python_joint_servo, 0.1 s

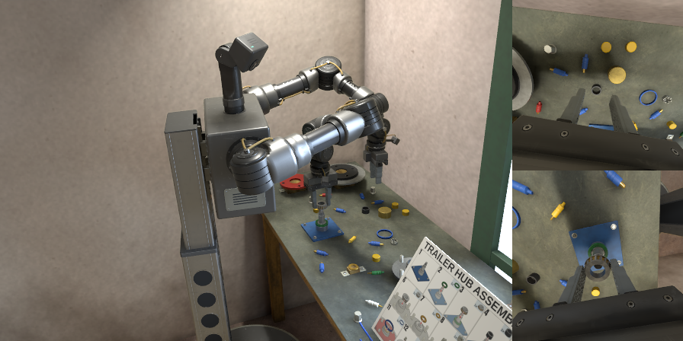R joints 100 -19 -109 106 -66 3 114, 327 90 113, 0 0 -100, -98 -19 0, 43. L joints 104 19 -119 92 -65 12 -15, 559 180 141, 0 0 -100, 5 -100 0, 42. Torso joints 746. Base. Camera -2 -1384 971, 7 90 -43, 99 -11 -9
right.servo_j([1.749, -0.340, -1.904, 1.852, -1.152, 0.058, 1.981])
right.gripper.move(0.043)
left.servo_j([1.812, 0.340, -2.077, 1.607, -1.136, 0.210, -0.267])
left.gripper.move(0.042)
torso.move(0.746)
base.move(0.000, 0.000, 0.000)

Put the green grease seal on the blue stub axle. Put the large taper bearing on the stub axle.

right.servo_j([1.723, -0.355, -1.950, 1.834, -1.121, 0.033, 1.973])
right.gripper.move(0.036)
left.servo_j([1.814, 0.341, -2.076, 1.608, -1.137, 0.212, -0.267])
torso.move(0.745)
